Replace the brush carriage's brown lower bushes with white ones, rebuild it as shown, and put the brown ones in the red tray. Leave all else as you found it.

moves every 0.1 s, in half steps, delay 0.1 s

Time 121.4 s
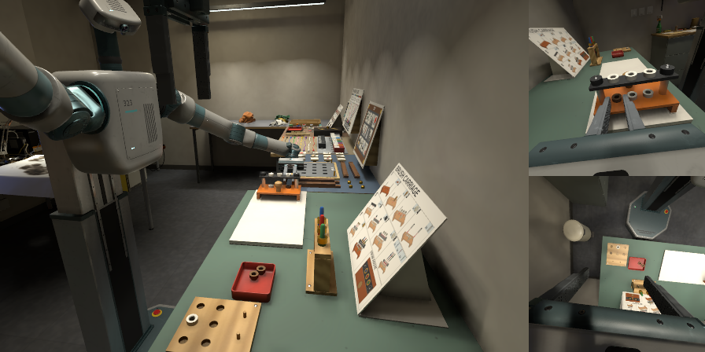C518 R467510380500600500521500598128e403473332 L526618579484536408401500517028e460564620

L491500464
L491500468
L494498478
hold
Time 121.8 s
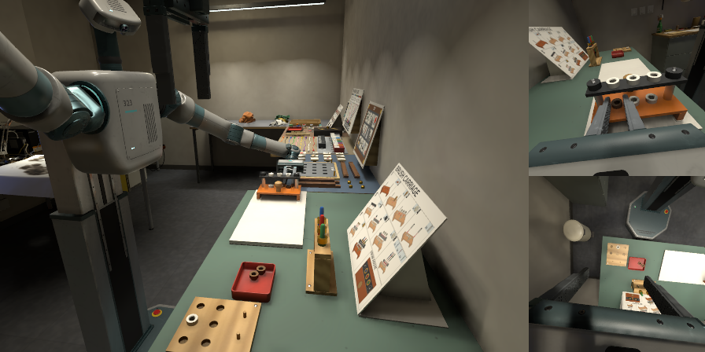C518 R467510380500600500521500598128e403473332 L525619574484536408401500517028e457564622

hold
hold
L496498498500500500471
hold
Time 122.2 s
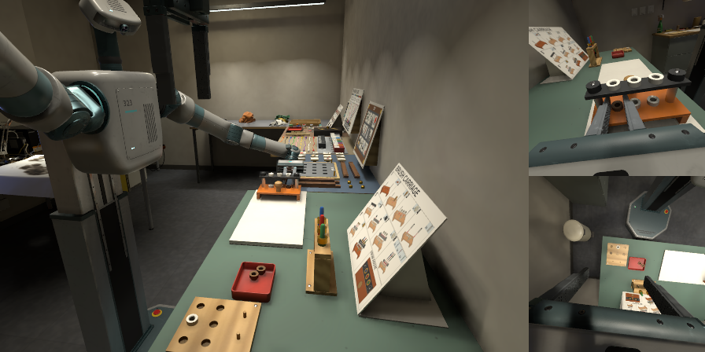C518 R467510380500600500521500598128e404473332 L525619572484536408401500517028e457564622

hold
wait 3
L498492499
L498486499
L498482499
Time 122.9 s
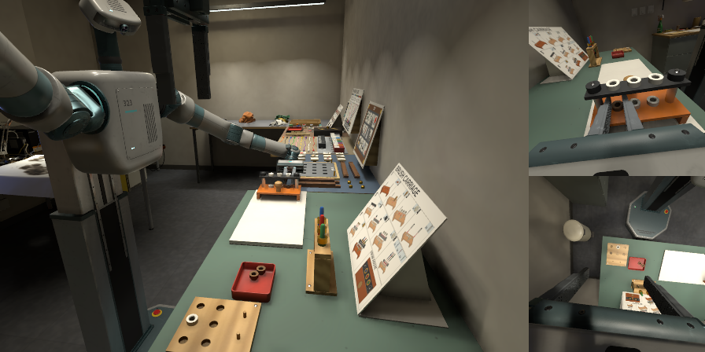C518 R467510380500600500521500598128e403473332 L525619572484536408401500517025e457564622

L498482499
hold
L498492504
L501494520
